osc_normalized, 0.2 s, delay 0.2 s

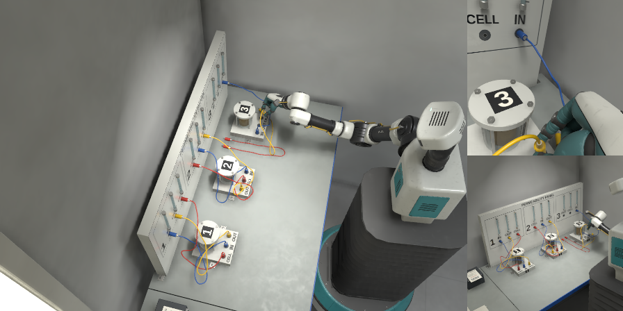R 574 -458 127, 42 15 -89, 49 -87 8, 2, tips 13 35 125, 17 59 127, 7 46 62, -10 43 56, -22 42 51. Base. Camera 545 812 1762, 7 -53 -85, -99 -12 -1

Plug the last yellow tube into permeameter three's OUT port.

[0.015, 0.009, -0.127, 0.019, -0.030, -0.052, 1.00, -0.001, -0.006, 0.000, -0.004, 0.007, 0.001, 0.000, 0.000, 0.000, 0.000, 0.000, 0.000, 0.000, 0.000, 0.000, 0.000, 0.000, 0.000]
